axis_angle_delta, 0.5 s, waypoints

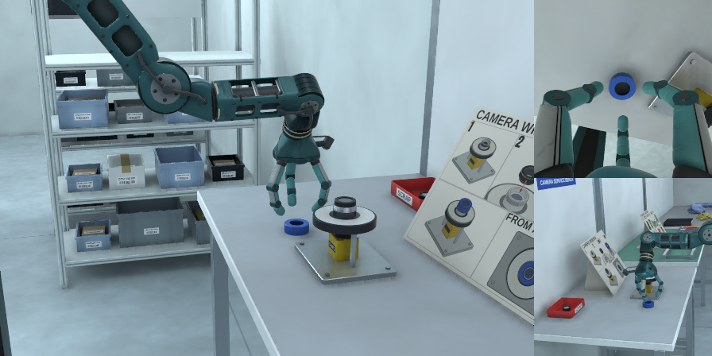R 530 98 59, 0 -8 -100, 0 -100 8, 67, tips 0 -42 153, 36 21 152, -37 21 152. Base. Camera 264 -1088 481, 16 94 -29, 99 -17 0

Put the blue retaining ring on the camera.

position: 0.0 -0.1 -4.0; rotation: -0.23 -0.81 0.53 0.1; gripper: 6.7; thumb: 0.0 0.0 -0.1; index: 0.0 0.0 0.0; middle: 0.0 0.0 0.0
base: 0.0 0.0 0.0
